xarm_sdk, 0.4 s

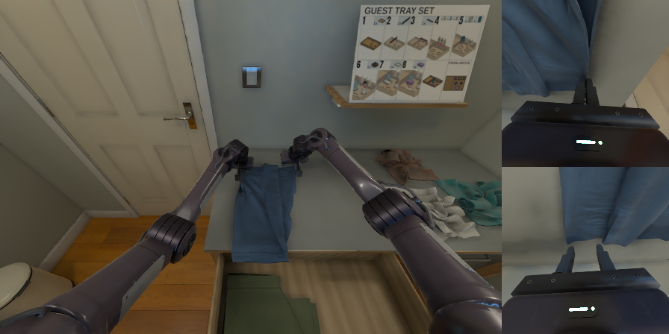R 752 -185 862, 50 4 -86, -8 100 -1, 41. L 728 39 835, 40 -5 -92, 13 99 0, 2. Base. Head 0 43. Camera 141 -1 1414, 73 0 -69, 0 -100 0
right.set_servo_cartesian([752.1, -185.1, 862.3, -179.7, 30.3, -175.3])
right.set_gripper_position(320)
left.set_servo_cartesian([728.3, 39.3, 835.1, 179.9, 23.7, 172.3])
left.set_gripper_position(16)
base.move(0.0, 0.0, 0.0)
head.move(0.1, 43.0)

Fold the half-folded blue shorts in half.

right.set_servo_cartesian([740.7, -136.9, 879.0, -179.7, 32.3, -170.1])
left.set_servo_cartesian([728.4, 39.2, 835.2, 179.9, 23.7, 172.3])
left.set_gripper_position(0)
base.move(0.1, 0.0, 0.0)
